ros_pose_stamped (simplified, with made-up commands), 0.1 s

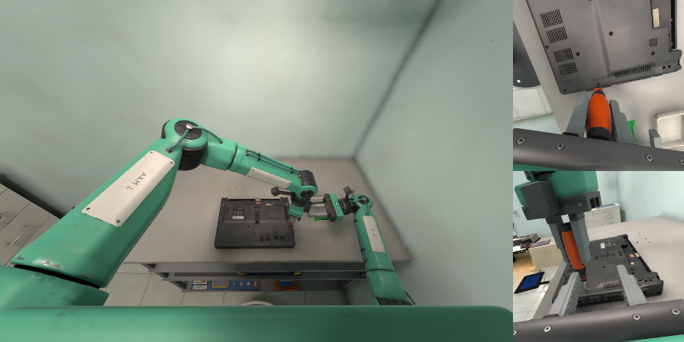R 525 -229 118, 0 99 -12, 100 0 0, 50. L 487 -155 123, 0 0 -100, 92 -39 0, 26. Base. Head 0 46. Camera 135 -2 757, 69 0 -72, 0 -100 0
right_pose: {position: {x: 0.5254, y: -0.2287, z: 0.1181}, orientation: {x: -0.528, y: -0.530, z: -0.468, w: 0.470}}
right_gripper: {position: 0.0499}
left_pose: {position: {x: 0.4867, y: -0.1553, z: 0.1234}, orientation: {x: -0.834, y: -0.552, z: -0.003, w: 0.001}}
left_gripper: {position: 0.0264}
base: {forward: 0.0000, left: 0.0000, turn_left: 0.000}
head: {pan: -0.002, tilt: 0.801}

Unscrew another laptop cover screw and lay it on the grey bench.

right_pose: {position: {x: 0.5257, y: -0.2287, z: 0.1183}, orientation: {x: -0.528, y: -0.531, z: -0.468, w: 0.470}}
left_pose: {position: {x: 0.4857, y: -0.1552, z: 0.1184}, orientation: {x: -0.659, y: -0.752, z: 0.000, w: -0.002}}
left_gripper: {position: 0.0000}
base: {forward: -0.0001, left: -0.0002, turn_left: 0.000}
